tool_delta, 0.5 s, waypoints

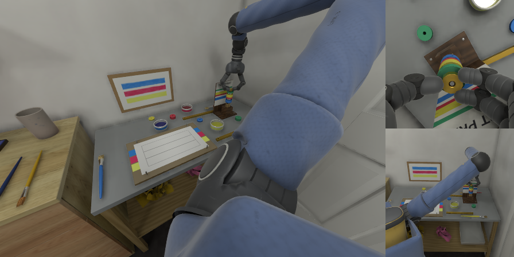R 251 317 830, -1 100 0, -99 -1 10, 15, tips 0 -20 158, 15 20 160, -15 17 159. Base. Head -63 37. Camera 505, 0 61 79, 100 0 0

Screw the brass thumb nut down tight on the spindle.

R500500499500500463508t500497500i500503500m500503500 B500500500 E501500
